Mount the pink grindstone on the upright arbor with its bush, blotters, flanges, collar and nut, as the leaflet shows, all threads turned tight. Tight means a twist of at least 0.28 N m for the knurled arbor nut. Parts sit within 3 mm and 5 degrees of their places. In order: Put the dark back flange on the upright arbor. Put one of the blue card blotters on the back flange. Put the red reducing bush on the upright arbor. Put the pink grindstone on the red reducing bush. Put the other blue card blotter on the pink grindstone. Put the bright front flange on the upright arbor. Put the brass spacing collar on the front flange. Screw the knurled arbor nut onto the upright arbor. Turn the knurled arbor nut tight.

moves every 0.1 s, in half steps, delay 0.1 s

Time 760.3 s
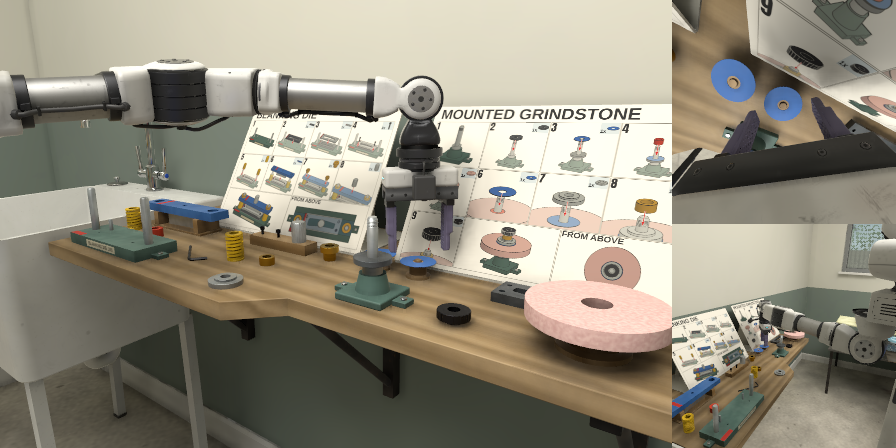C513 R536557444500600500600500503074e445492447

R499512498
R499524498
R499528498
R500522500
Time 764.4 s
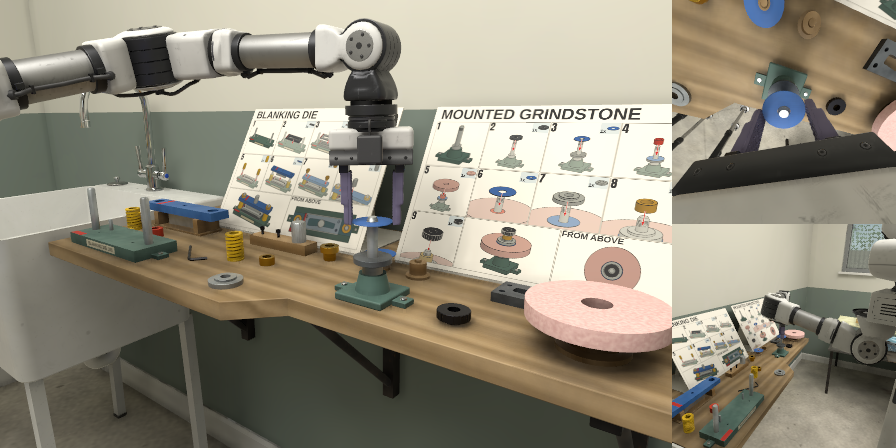C513 R516542423500600500599500486056e433479459

R500552500
R500542500
R500528500
R500514500
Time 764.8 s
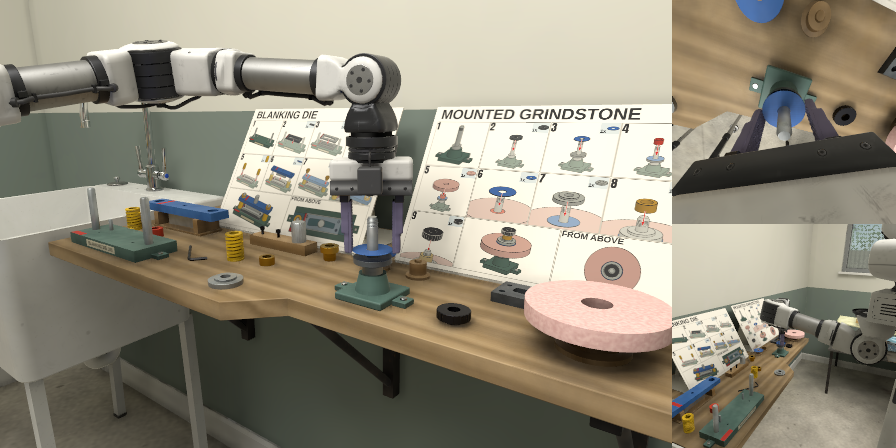C513 R516552423499600500599500486056e433484460

hold
hold
R500500500500500500516
hold
hold
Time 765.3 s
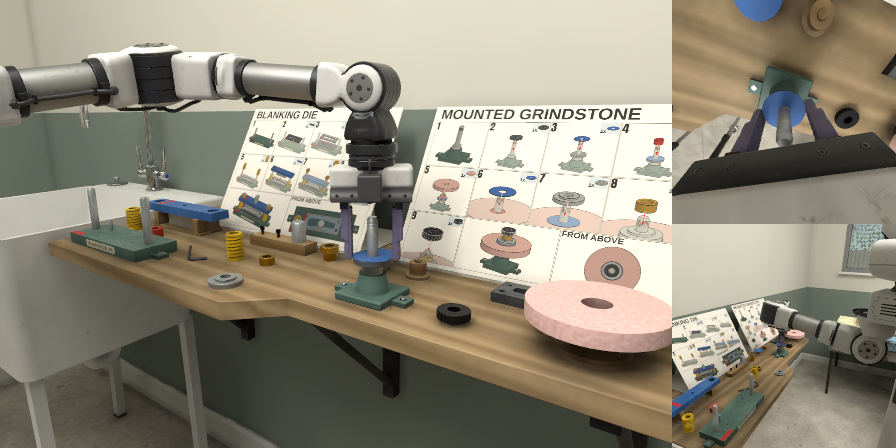C513 R516554423500600500599500486056e433485460

hold
hold
hold
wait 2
R500474500
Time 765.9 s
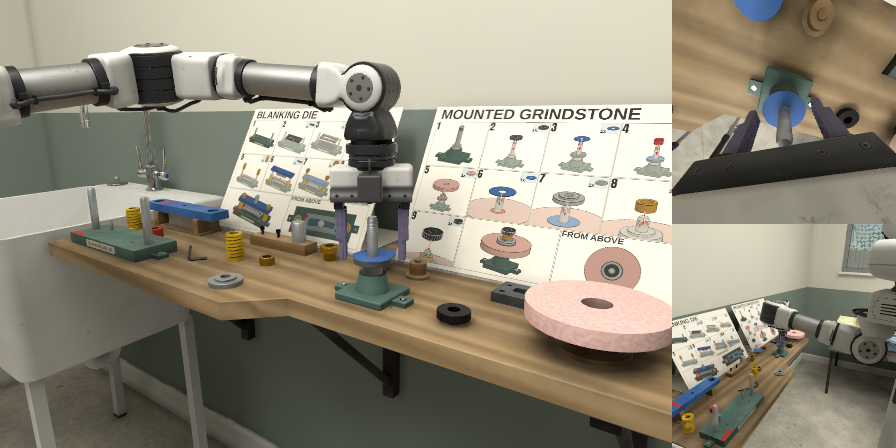C513 R516554423500600500599500486072e433485460

R500444500
R495414504
R485406511500500500495
R460428532500502500500
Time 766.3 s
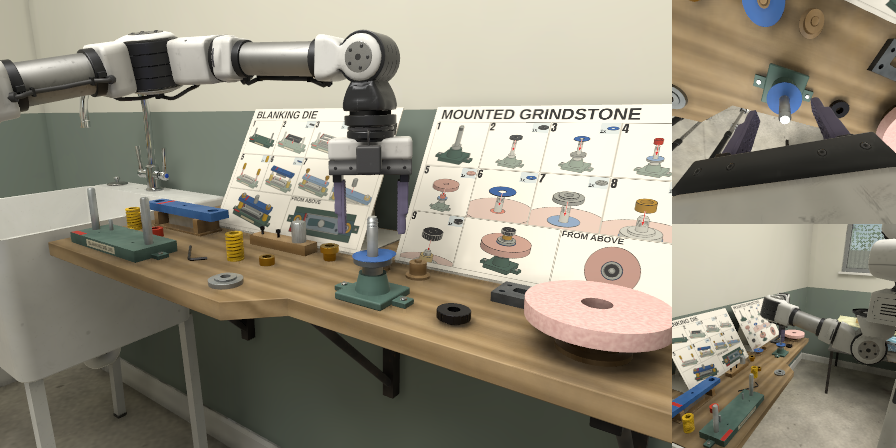C513 R515542424500600500599500486072e432480460

R435464555
R418494571
R413506574500502500495
R411512574
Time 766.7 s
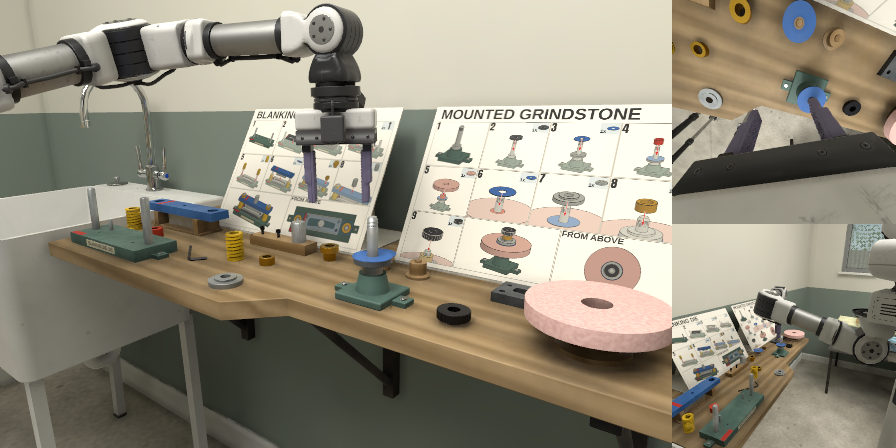C513 R502535434500600500599500485063e420475468

R411514574501502502495
R411514574
R413512574501502502495
R413512574e403500528
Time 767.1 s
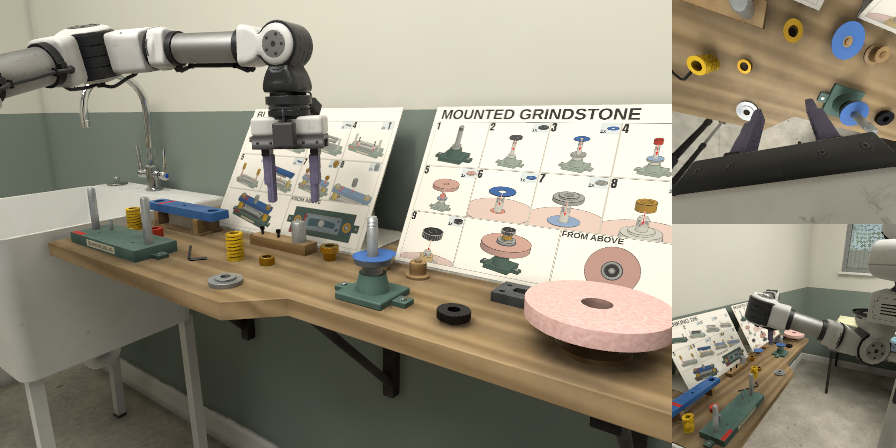C513 R485537449500600500599500484053e401475478

R413514574501502502495e402500521
R411514574e399500516
R411514574501502502500
R411512574
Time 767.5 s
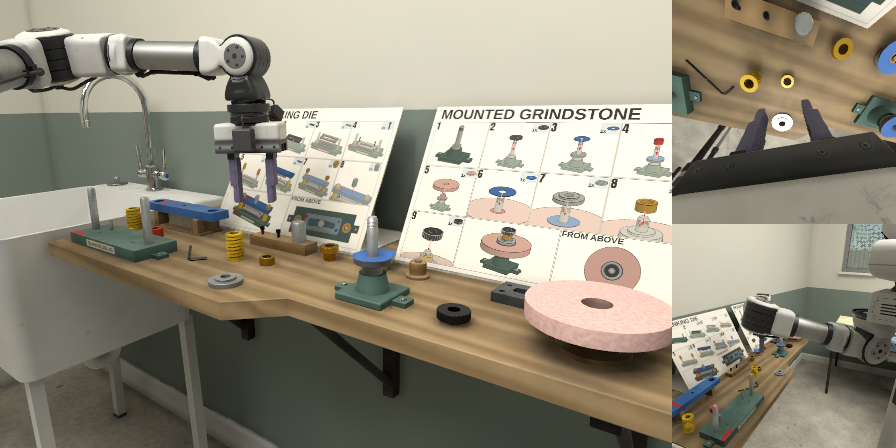C513 R467540464500600500598500482048e380475482

R411512574500502500500
R411512574500502500500
R411512574501502502500
R413514574499502503500
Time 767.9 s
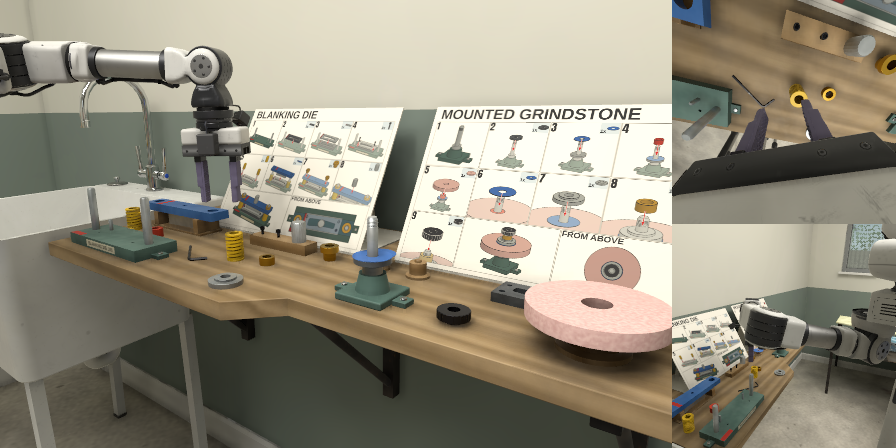C513 R449542479501600500598499481048e360477483

R413514574
R411512574500502500500
R411512574
R411512574501502502500
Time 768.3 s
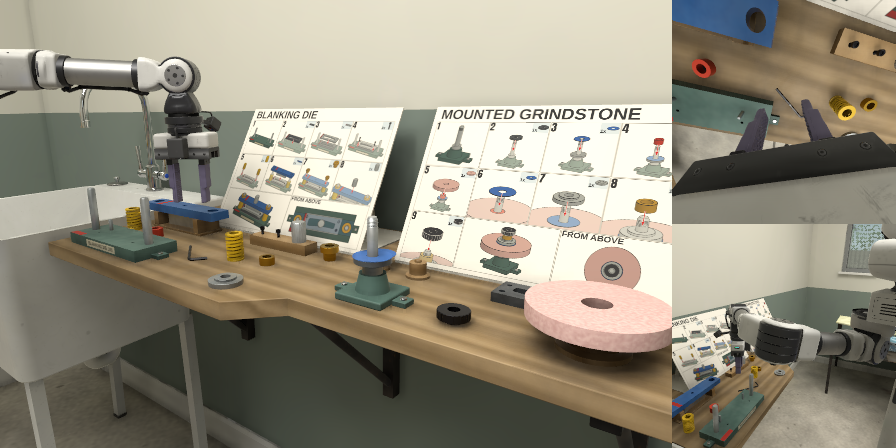C513 R434544492500600499598500480048e344480479

R413512574501502502500
R412514572
R414520571500502500500
R427538561
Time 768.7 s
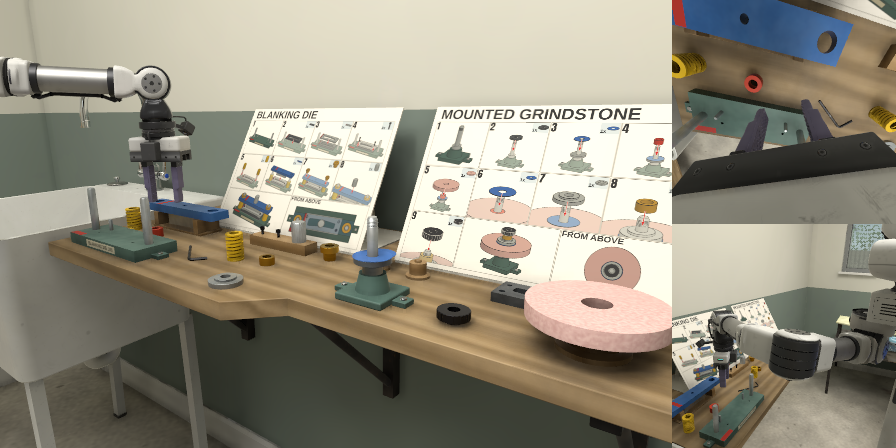C513 R414547508500600500598500478048e331483475

R445556548
R469560528
R486550513503500501500
R496530502
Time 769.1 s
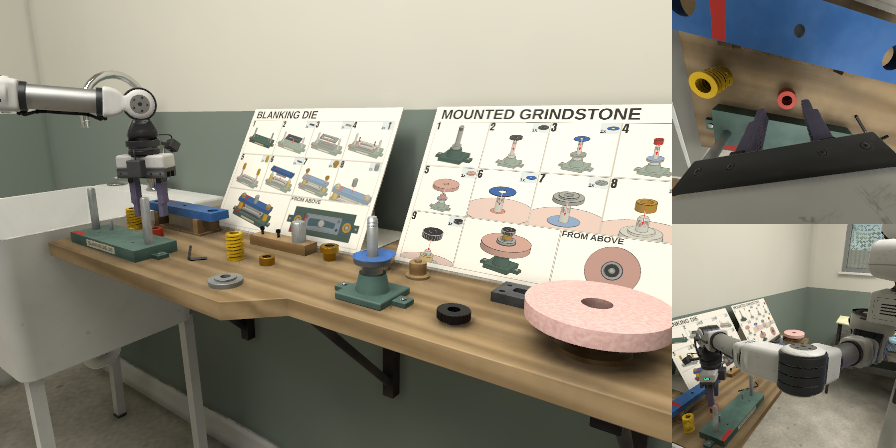C513 R404558516500600499597499477048e325488472

hold
hold
hold
R508514498
R514530498
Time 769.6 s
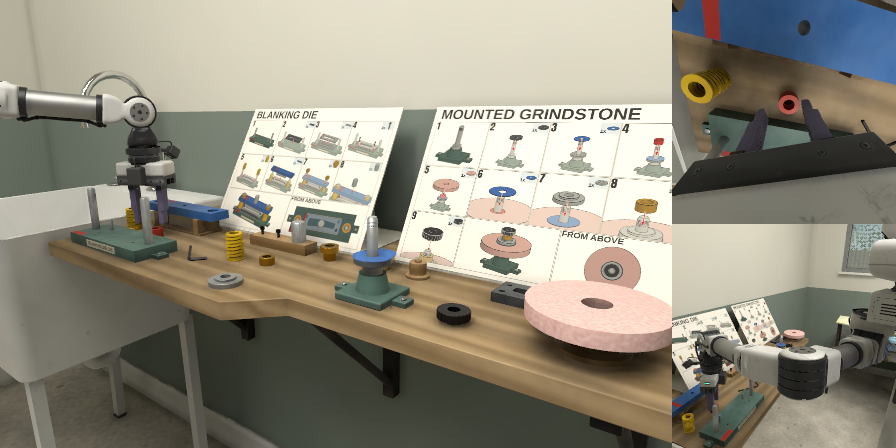C513 R404560516500600500597500477048e325490472

R513536499
R504530500
R500518500
R500508500
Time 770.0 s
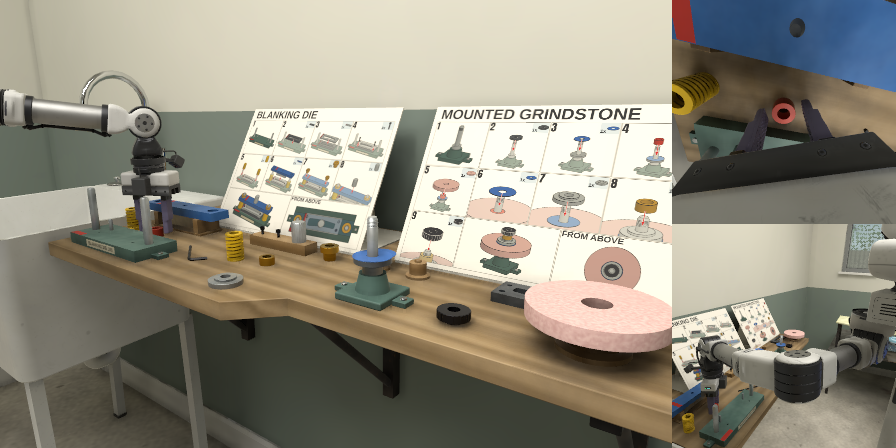C513 R406566516500600500597500477048e327493474

hold
R500500500500500500475
hold
hold
hold
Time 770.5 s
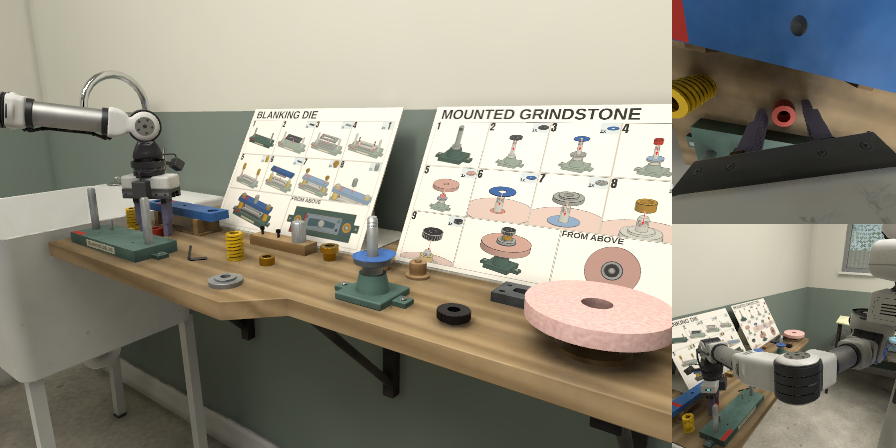C513 R406567516500600500597500477048e327493474

hold
hold
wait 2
R500472500500500500490
R504444498
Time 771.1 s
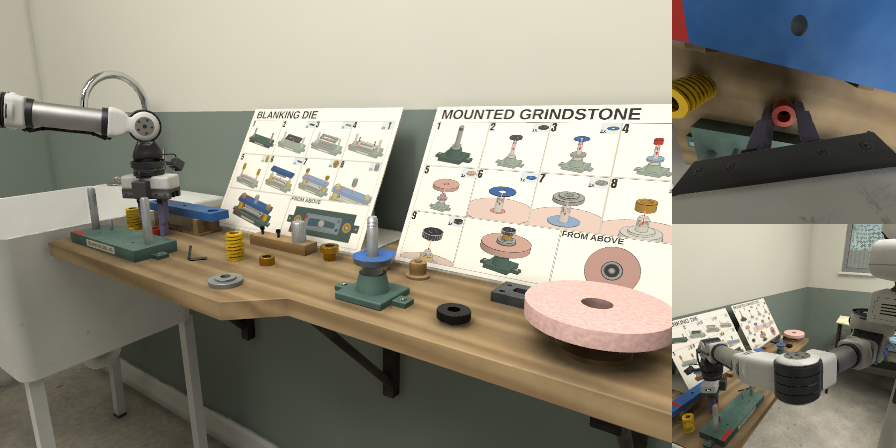C513 R406567516500600500597500477030e327493474

R513416490
R527408477500496500500
R549422458498492501500
R570448441498488501500
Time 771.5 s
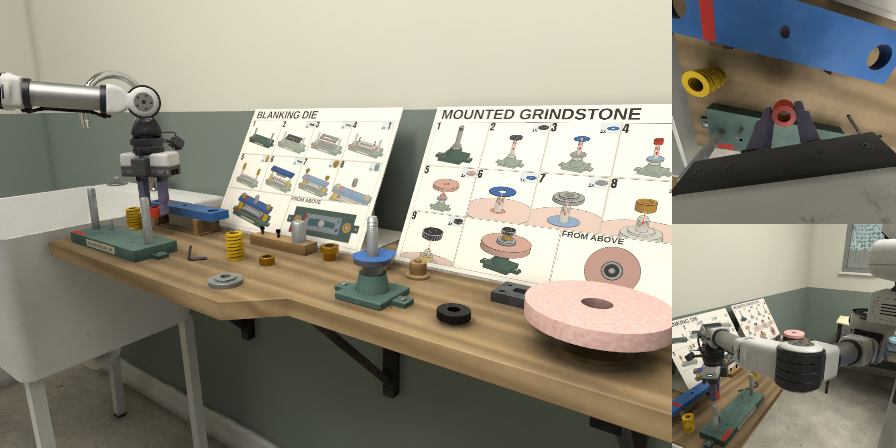C513 R408553514500600501598500478029e327486473

R584470430500488500500
R587478426499486498500
R587482426499486498500
R587482426499486498500
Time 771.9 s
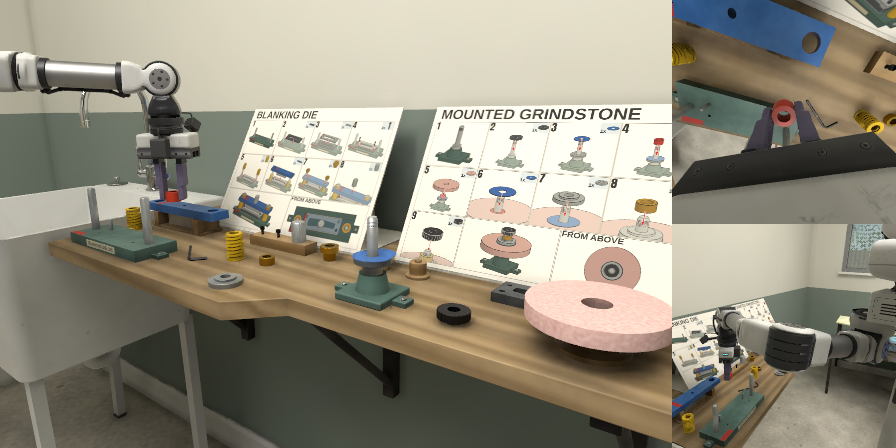C513 R423545501500600500599500487029e336480477

R587480426500486500500
R589480426498486501500
R589480426497486499500
R587482426499488498500
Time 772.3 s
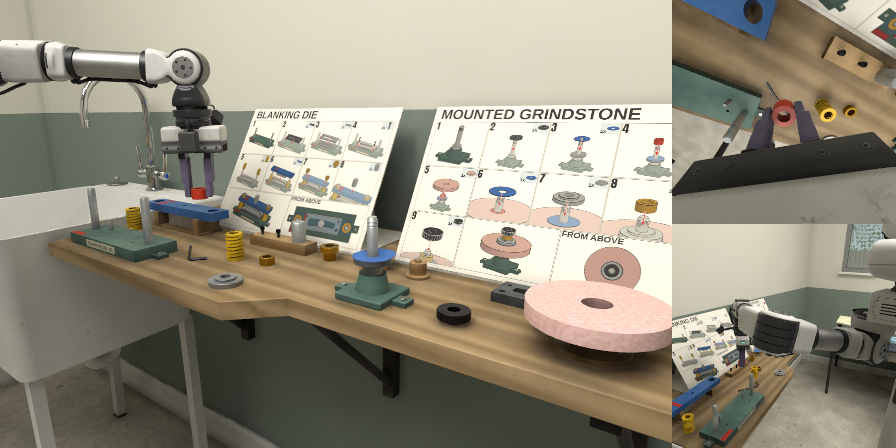C513 R441541487499600500600501497029e351476481

R587482426499488498500
R587480426500486500500
R587480426500486500500
R586482425499486498500
